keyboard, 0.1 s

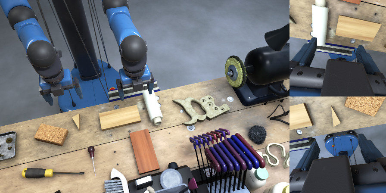R -283 687 438, 0 100 0, -97 0 -26, 94. L -32 688 459, 0 100 0, -97 0 -26, 94. Camera 837, 0 84 54, 100 0 0

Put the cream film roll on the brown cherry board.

R> f10 w1 L> a1 f10
